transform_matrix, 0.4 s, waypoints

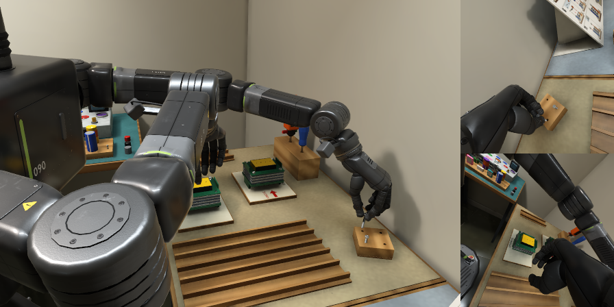R 348 68 191, 2 3 -100, -6 100 3, 20, tips 14 30 124, 21 64 125, 4 64 125, -12 65 122, -28 67 109. L 711 115 80, 0 -1 -100, -91 41 0, 2, tips 15 -39 125, 21 -55 126, 4 -56 125, -12 -50 121, -28 -52 110. Base. Camera 459 -559 529, -7 90 -42, 100 7 0
right matrix: -0.998 -0.059 0.017 0.348 -0.059 0.998 0.030 0.068 -0.019 0.029 -0.999 0.191; gripper: 0.020; thumb: 0.014 0.030 0.124; index: 0.021 0.064 0.125; middle: 0.004 0.064 0.125; ring: -0.012 0.065 0.122; little: -0.028 0.067 0.109
left matrix: -0.412 -0.911 0.000 0.711 -0.911 0.412 -0.005 0.115 0.005 -0.002 -1.000 0.080; gripper: 0.002; thumb: 0.015 -0.039 0.125; index: 0.021 -0.055 0.126; middle: 0.004 -0.056 0.125; ring: -0.012 -0.050 0.121; little: -0.028 -0.052 0.110
base: 0.000 0.000 0.000

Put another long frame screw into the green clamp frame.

right matrix: -0.998 -0.059 0.016 0.348 -0.058 0.998 0.030 0.068 -0.018 0.029 -0.999 0.191; thumb: 0.015 0.030 0.124; index: 0.021 0.065 0.126
left matrix: -0.758 -0.652 0.001 0.557 -0.652 0.758 -0.005 0.154 0.003 -0.004 -1.000 0.111; gripper: 0.000; thumb: 0.015 -0.040 0.124; middle: 0.004 -0.055 0.125; little: -0.027 -0.052 0.110
